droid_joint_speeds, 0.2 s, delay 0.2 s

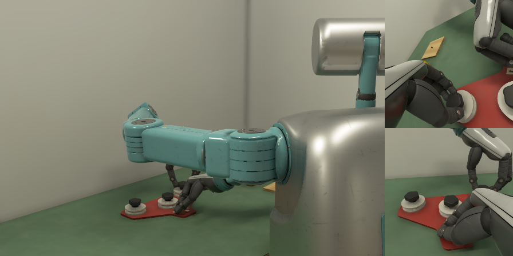R joints 82 -19 -92 73 27 -54 115, 457 314 18, -7 66 -75, 99 12 1, 0, tips 18 42 124, 17 51 125, 6 45 63. L joints 97 40 -85 53 123 -84 -85, 596 276 43, 1 -1 -100, 8 100 -1, 25, tips 17 -27 124, 24 -67 125, 6 -66 125. Torso joints 224. Base. Camera -842 562 550, 95 -21 -23, -22 -98 -1

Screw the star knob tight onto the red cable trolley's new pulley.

[0.01, 0.01, 0.01, 0.01, 0.01, -0.01, 0.00, 1.00, 0.000, 0.000, 0.000, 0.000, 0.000, 0.000, 0.000, 0.000, 0.000, 0.00, 0.56, -0.08, 1.00, -0.16, 0.96, 1.40, 0.70, 0.000, 0.009, 0.001, 0.001, -0.010, 0.000, 0.000, -0.009, 0.000, -0.004, 0.000, 0.000, 0.00]
